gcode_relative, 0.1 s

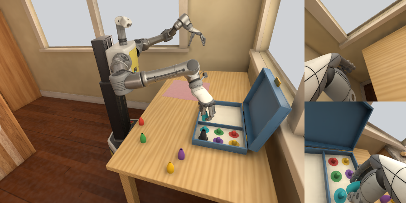R 620 -605 99, 0 0 -100, 55 -84 0, 21, tips 15 30 134, 25 66 135, 7 70 136, -11 46 60. L 626 249 245, 0 0 -100, -100 0 0, 104, tips 9 10 133, 25 -112 135, 6 -113 135, -11 -113 131. Base. Camera 511 -1306 601, -18 84 -51, 98 15 -9

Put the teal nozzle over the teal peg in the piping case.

T1 G91 G1 X1.4 Y0.3 Z-11.7 A0.0 B0.0 C0.0 S6.0
T1 M100 (thumb) -0.2 0.9 -0.6
